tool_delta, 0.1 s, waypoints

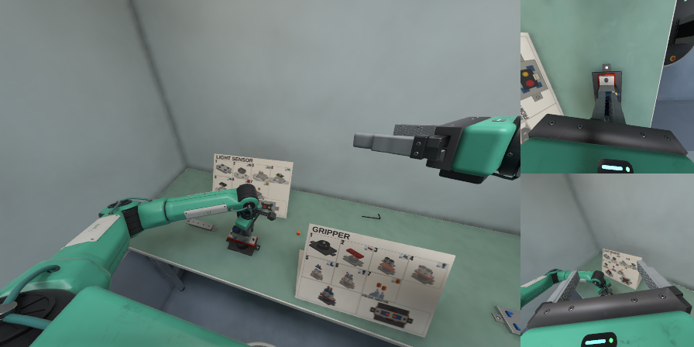R 201 131 255, -51 32 80, 86 11 51, 110. L -45 647 405, 0 100 1, -49 1 -87, 9. Base. Head 15 40. Camera 1637, 0 64 77, 100 0 0

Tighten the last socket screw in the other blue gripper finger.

R500500501 L498502500500500547491 B500500500
